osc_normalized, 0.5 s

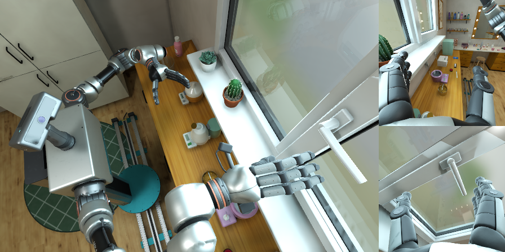R 674 -423 863, 100 3 -2, 3 -39 92, 126, tips 0 -75 145, 23 74 147, 0 74 147, -23 74 147. L 525 38 583, 21 -98 -7, -98 -20 -9, 126, tips 0 76 145, 23 -74 147, 0 -74 147, -23 -74 147. Base. Camera 464 -463 1322, 9 40 -91, 94 -35 -6

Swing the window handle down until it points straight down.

[0.113, -0.018, 0.113, -0.074, -0.023, -0.023, -1.00, 0.000, 0.000, 0.000, 0.000, 0.000, 0.000, 0.000, 0.000, 0.000, 0.000, 0.000, 0.000, 0.000, 0.000, 0.000, 0.000, 0.000, 0.000, -1.00, 0.000, 0.000, 0.000, 0.000, 0.000, 0.000, 0.000, 0.000, 0.000, 0.000, 0.000, 0.000, 0.000, 0.000, 0.000]
